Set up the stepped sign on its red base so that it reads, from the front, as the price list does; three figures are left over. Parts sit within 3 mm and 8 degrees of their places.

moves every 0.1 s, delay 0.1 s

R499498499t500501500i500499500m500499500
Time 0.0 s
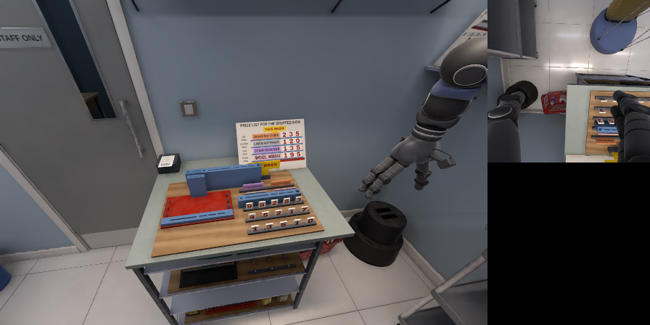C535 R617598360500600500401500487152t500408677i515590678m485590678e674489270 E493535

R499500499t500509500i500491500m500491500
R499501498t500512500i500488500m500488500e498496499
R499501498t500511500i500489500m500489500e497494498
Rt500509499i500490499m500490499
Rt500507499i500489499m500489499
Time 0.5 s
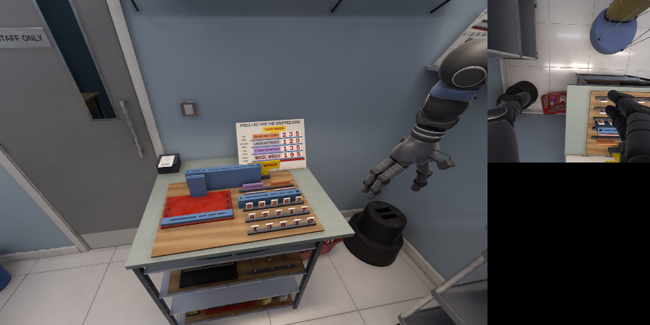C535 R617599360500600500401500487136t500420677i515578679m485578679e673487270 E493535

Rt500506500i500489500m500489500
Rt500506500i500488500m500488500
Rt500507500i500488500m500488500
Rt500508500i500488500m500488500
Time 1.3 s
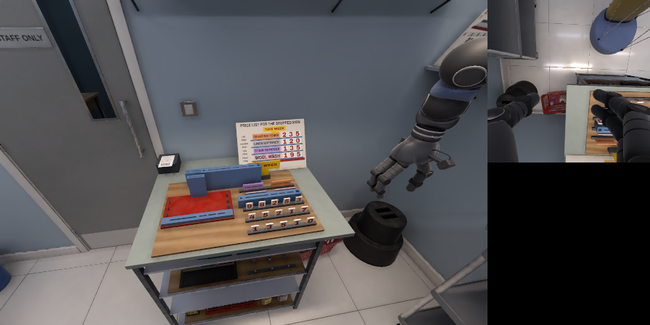C535 R617599360500600500401500487091t500437677i515551678m485551678e673486270 E493535

Rt500509500i500488500m500488500
Rt500510500i500488500m500488500
Rt500511500i500495500m500495500
R499498499t500512500i500495500m500495500
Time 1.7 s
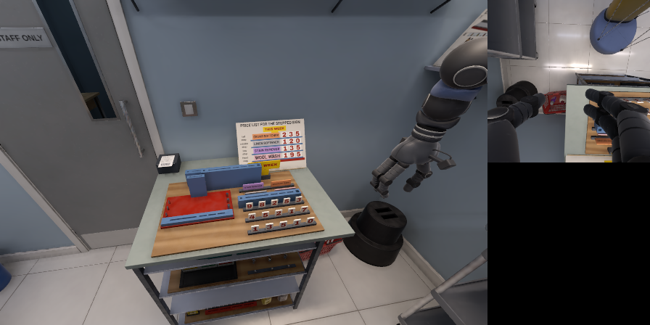C535 R617599360500600500401500487066t500448677i515537678m485537678e673486270 E493535

Rt500512500e500506498
R499498499t500504500i500499500m500499500e499509496
Rt500507498i500492498m500492498e499511495
Rt500505500i500499500m500499500e498510496
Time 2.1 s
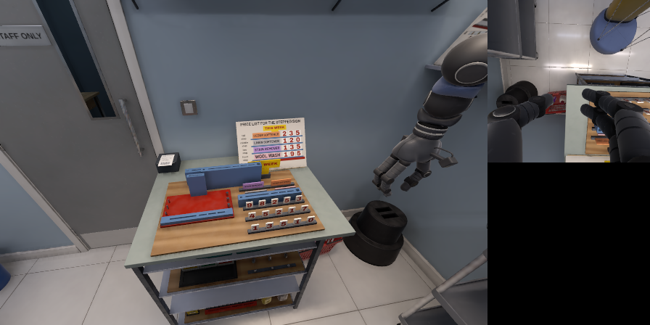C535 R617596360500600500401500487049t500461677i515533678m485533678e672485269 E493535

Rt500508499i500495499m500495499e499509497
R498499499t500499501i500503501m500503501e499507498
Rt500500501e500504500
hold
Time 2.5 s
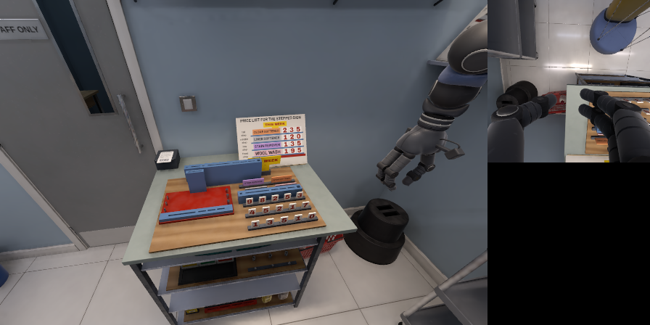C535 R617591360500600500401500487040t500467676i515529677m485529677e671482268 E493535

Rt500501500
hold
hold
R499498499 B500500501
B499502508
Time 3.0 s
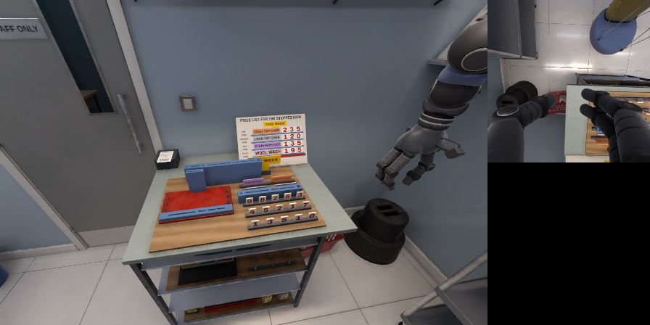C535 R617591360500600500401500487043t500466677i515532678m485532678e671482268 E493535

B498504519
B496506532
B494509544
B493511555
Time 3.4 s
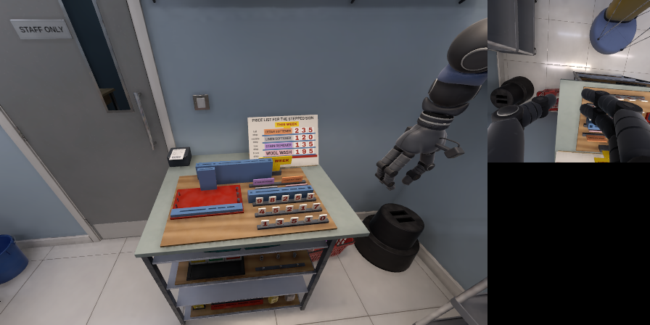C535 R616591360500600500401500487043t500466677i515532678m485532678e671482265 E493535

B492513564
B491514570
B491514574
B491515576
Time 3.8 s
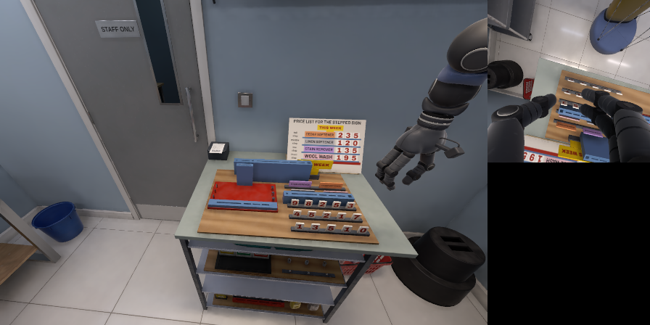C535 R617591360500600500401500487043t500466677i515532678m485532678e673482263 E493535

B490515575
B490514572
B492513567
B493512559
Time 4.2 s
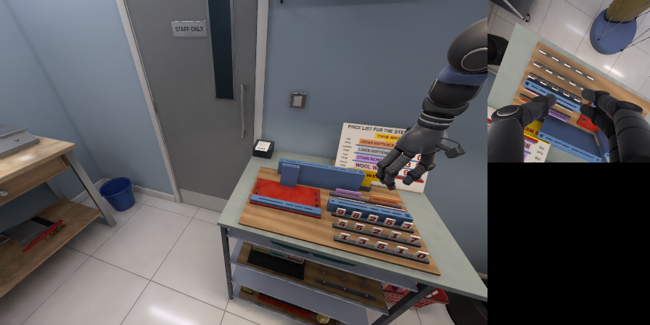C535 R617591360501600500401501487043t500466677i515532678m485532678e673482264 E493535

B494510548
B496507536
B497505524
B499503511
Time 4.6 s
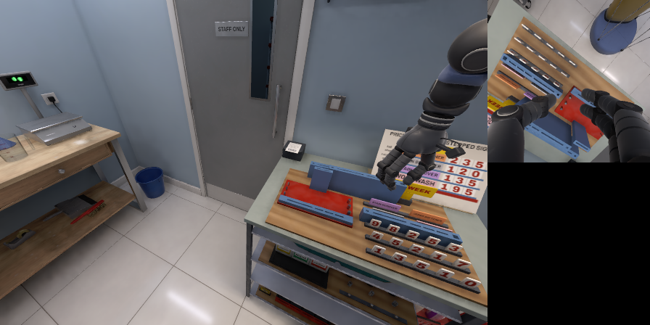C535 R617591360501600500401501487043t500466677i515532678m485532678e672482266 E493535

hold
hold
hold
hold
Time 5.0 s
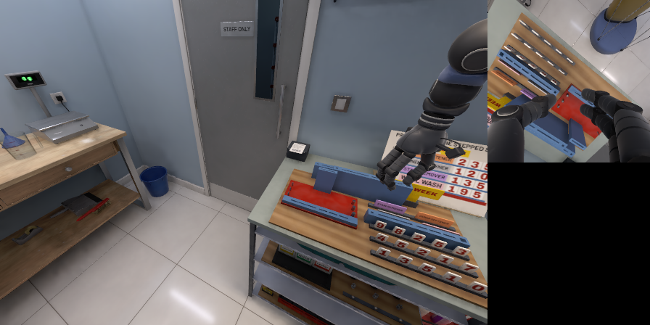C535 R617591360500600500401500487043t500466677i515532678m485532678e671482268 E493535

E499500
E484500
E456499
E421498
E392497
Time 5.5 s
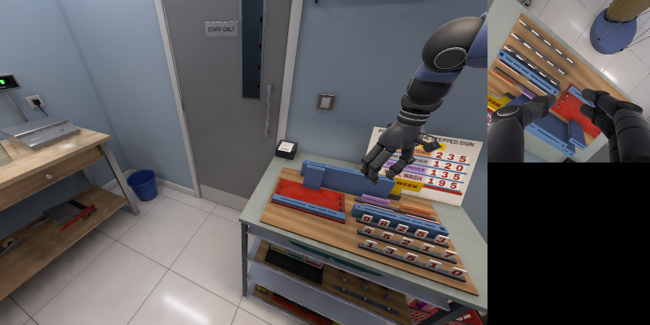C535 R603591371500600500403500478043t500466677i515532678m485532678e666482285 E487534

E377497
E380497
E401497
E435498
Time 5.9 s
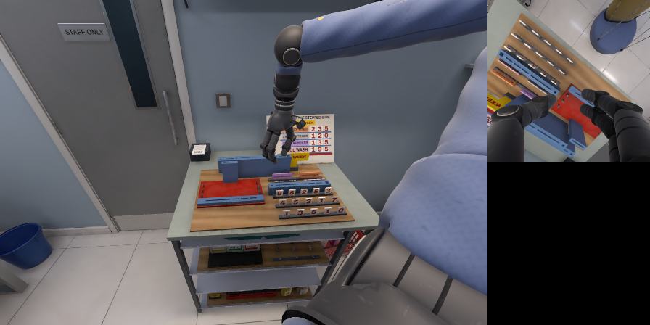C534 R522591403500600500425500433043t500466677i515532678m485532678e619482358 E458534

hold
hold
hold
hold
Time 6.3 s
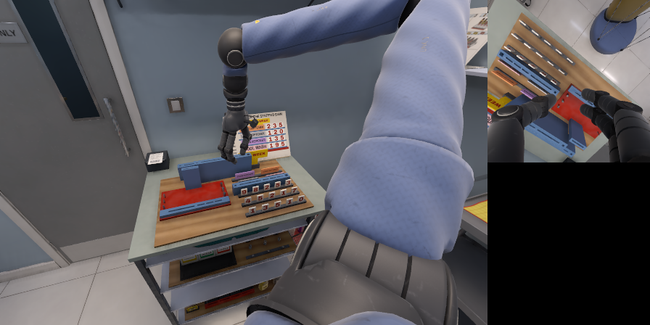C534 R493591405500600500437500422043t500466677i515532678m485532678e596483376 E449533

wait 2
R500500499500497500500e500499499
R500503501499492501500e498494497
R500507503498485501500e496491496
R499511505497478502500e496498501
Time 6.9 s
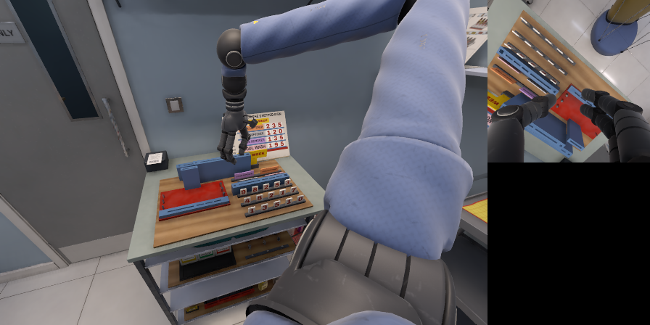C534 R492592405500600500442500419043t500466677i515532678m485532678e595481375 E449533

R498515507496471502500
R498517509496467502500
R499518510496466502500
R498518509495465501500
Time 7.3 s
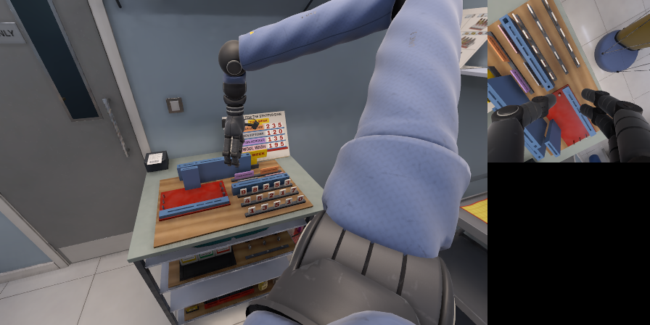C534 R491599409499600493479493402043t500466677i515532678m485532678e591479377 E449533

R497517509495465500500
R497517509496465499500e470500514
R497517508496465499500e468500514
R498518509496465498500
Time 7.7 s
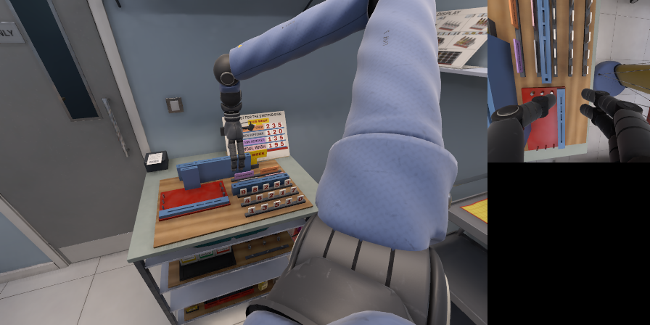C534 R491607413505599486531485406043t500466677i515532678m485532678e579478381 E449533

R498517509497465498500
R497518508497465497500
R497517508497465497500
R497518508498465496500e466509514
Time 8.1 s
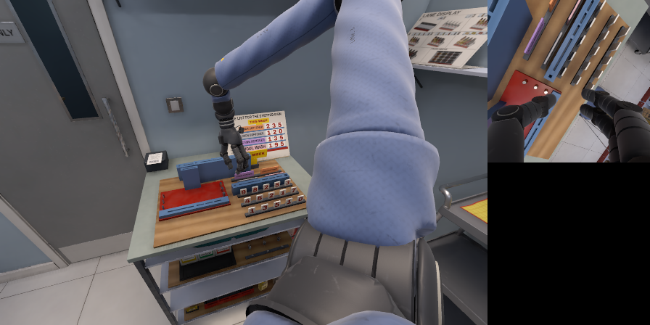C534 R490616418517598485573478436043t500466677i515532678m485532678e560473385 E449533

R498518508499465496500e474517517
R498519508499465496500e477518516
R497519507500465495500e475514513
R497521506501466495500e480518514
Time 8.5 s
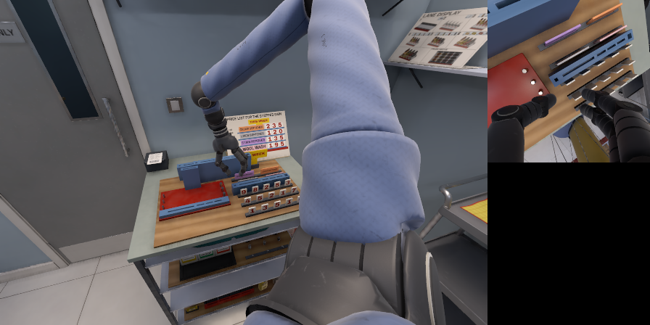C534 R489624422529596494594471482043t500466677i515532678m485532678e547477390 E449533

R498522505501471496500e487521515
R499523504501477497500e488518512
R500520502501486499500
R500515499501494500500
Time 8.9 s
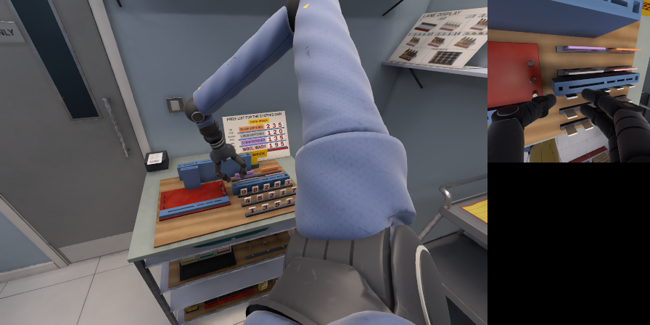C534 R488634426534593508591465523043t500466677i515532678m485532678e540484395 E449533

R500507498
R500502499
hold
R500499498
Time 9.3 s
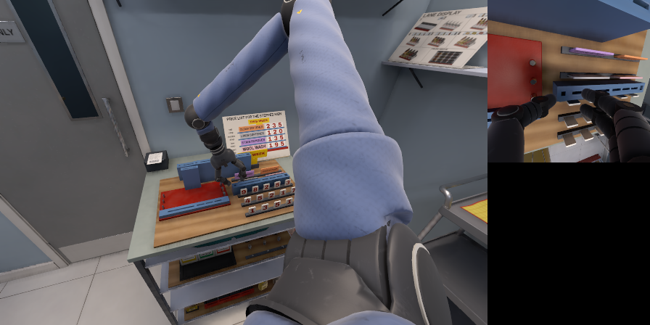C534 R488639426534593511589464528043t500466677i515532678m485532678e538486396 E449533

R500499498
hold
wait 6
R499502499
R499505499
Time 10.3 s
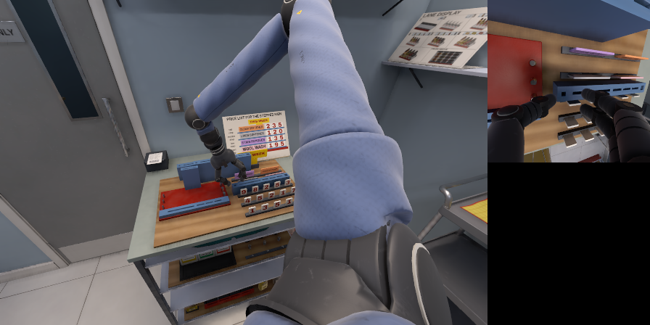C534 R488639426534593511589464528043t500466677i515532678m485532678e538486396 E449533

R499510500501500500500
R500512500
R503509500
R506504500
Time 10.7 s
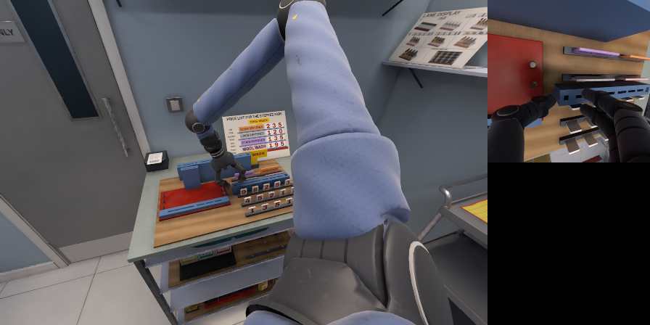C534 R487644426534593511589464528043t500466677i515532678m485532678e535488398 E449533

R509500500
R511498501
R515498503
R521499505
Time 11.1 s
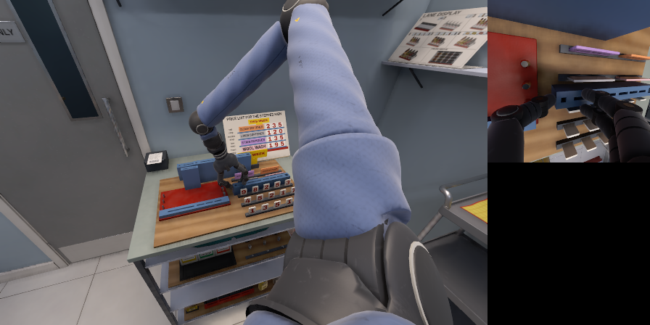C534 R491645427534593511589464528044t500466677i515532678m485532678e539489398 E449533

R526498507
R528498508t500502500
R527498507
R523498505
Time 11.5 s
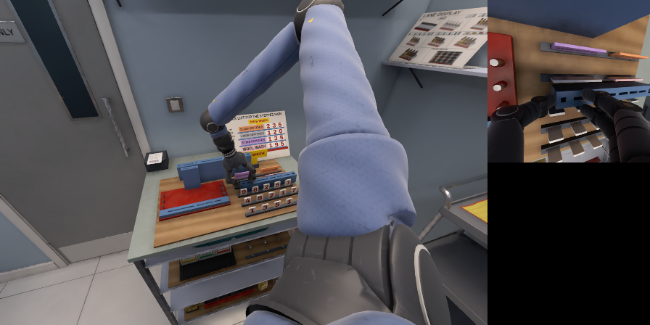C534 R501645431534593511589465528044t500465677i515532678m485532678e548490398 E449533

R516498504
R510499502
R505498500
R502498499
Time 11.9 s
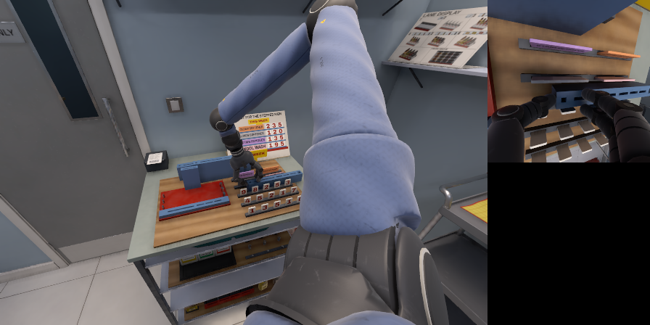C534 R508645433534593511589465528043t500466677i515532678m485532678e555490397 E449533

hold
Rt500502499
R500497499
R499492498
R499485498500502501500e507498498
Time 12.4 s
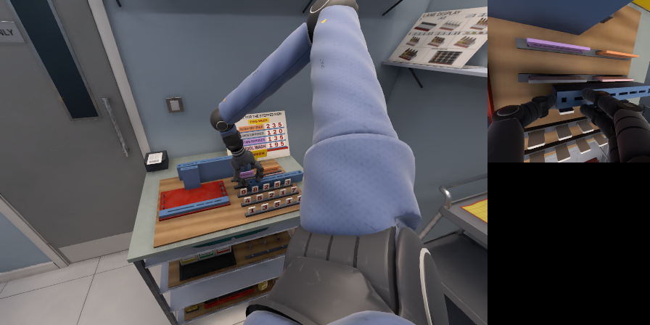C534 R509645433534593511589464528042t500467676i515532678m485532678e555490397 E449533

R506481500500508502500e518501497
R516481504499515503500t500499501
R528487509499523505500
R537492512500529507500
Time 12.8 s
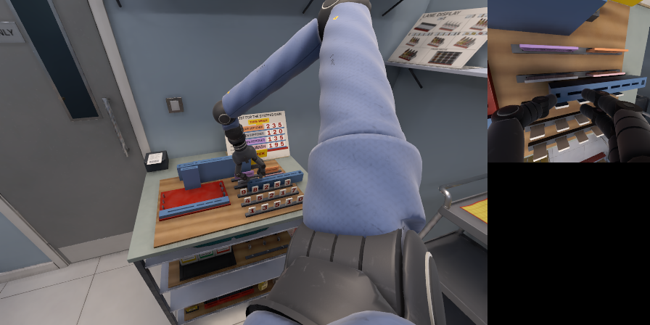C534 R512639434532594507593467517042t500468676i515532678m485532678e563489395 E449533

R542496513500532507500e545509489
R544496513501533507500e530491483
R543494513503534507500e523482479
R545494512504535507500e522481477
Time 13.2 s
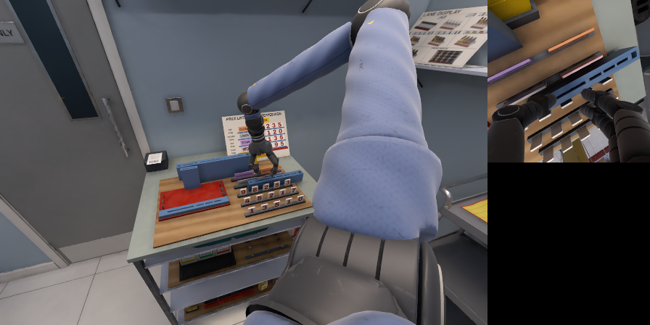C534 R528637439521598494594478473043t500467677i515532678m485532678e582491388 E449533

R547495512504535507500e519481478
R547495513505534506500e516481478
R545496512506533505500e519488480
R542497510507532504500e529501482
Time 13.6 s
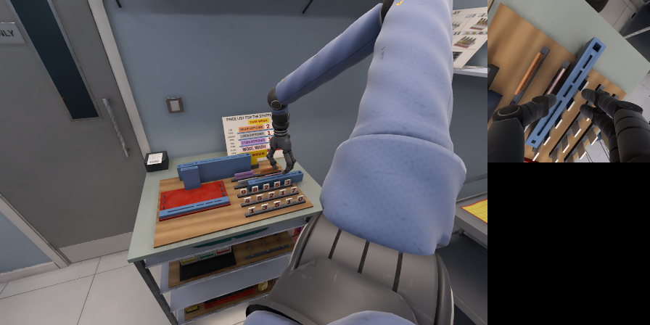C534 R548636446507599492569490428043t500467677i515532678m485532678e591481378 E449533

R535501508506527503500
R527508506505521502500
R517513504503512501500
R507514501502505500500
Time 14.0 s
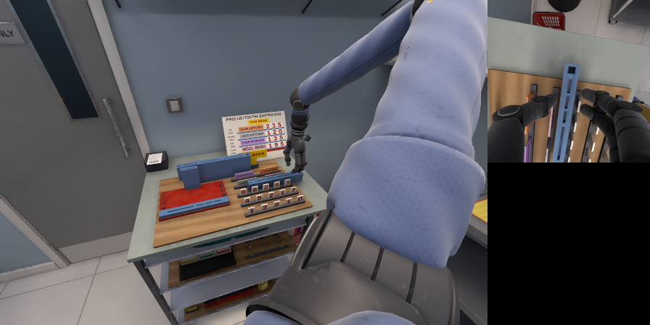C534 R563637450500600499534499406043t500467677i515532678m485532678e603483371 E449533

R501510499
hold
R500499498
hold
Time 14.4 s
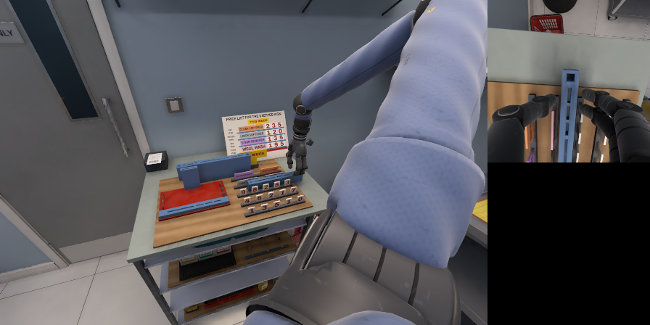C534 R565642451500600501530501405043t500467677i515532678m485532678e605486371 E449533

hold
R500499499
hold
hold
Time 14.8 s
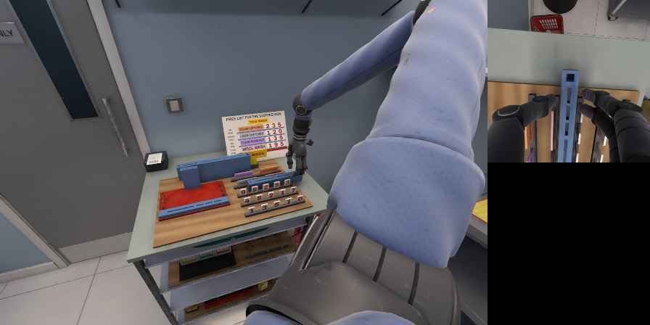C534 R565642451500600501530501405043t500467677i515532678m485532678e605486371 E449533

R500502498
R500506498
R501510499
R500511499
